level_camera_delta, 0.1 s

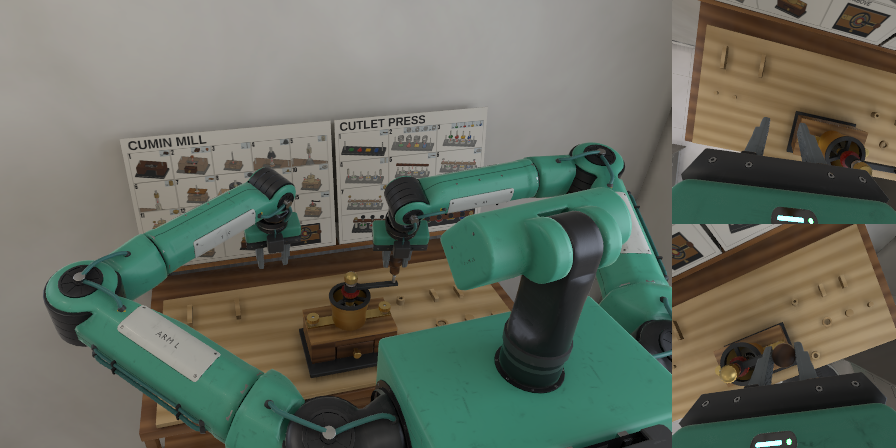R 133 689 903, -1 94 34, 100 0 2, 30. L -136 681 895, -7 97 24, 96 0 28, 41. Camera 932, 0 55 84, 100 0 0

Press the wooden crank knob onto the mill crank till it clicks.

R500506500500500500470 L500500500
